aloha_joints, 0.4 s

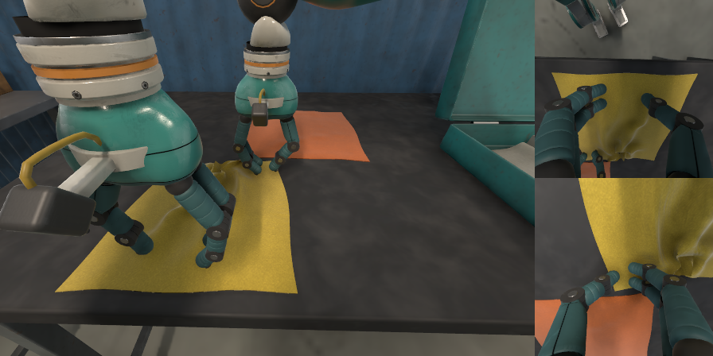R joints 75 51 -75 91 81 -77 -5, 485 -178 17, 1 1 -100, 48 88 1, 12, tips 0 -15 145, 12 14 146, -12 14 146. L joints 128 17 -128 105 -60 33 145, 350 -15 49, 0 0 -100, 48 88 0, 48, tips 0 33 145, 12 -32 146, -12 -32 146. Torso joints 485. Base. Head -26 37. Camera 186 -38 235, 72 -35 -60, -43 -90 0
[2.238, 0.305, -2.230, 1.836, -1.039, 0.581, 2.538, 0.38, 0.000, 0.033, 0.145, 0.012, -0.032, 0.146, -0.012, -0.032, 0.146, 1.304, 0.885, -1.308, 1.593, 1.406, -1.351, -0.087, 0.09, 0.000, -0.015, 0.145, 0.012, 0.014, 0.146, -0.012, 0.014, 0.146, 0.485, 0.000, 0.000, 0.000, -0.449, 0.650]

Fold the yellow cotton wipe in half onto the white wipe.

[2.241, 0.304, -2.229, 1.837, -1.039, 0.581, 2.539, 0.38, 0.000, 0.033, 0.145, 0.012, -0.032, 0.146, -0.012, -0.032, 0.146, 1.290, 0.916, -1.307, 1.626, 1.401, -1.344, -0.086, 0.10, 0.000, -0.016, 0.146, 0.012, 0.014, 0.147, -0.012, 0.014, 0.146, 0.485, 0.000, 0.000, 0.000, -0.449, 0.650]
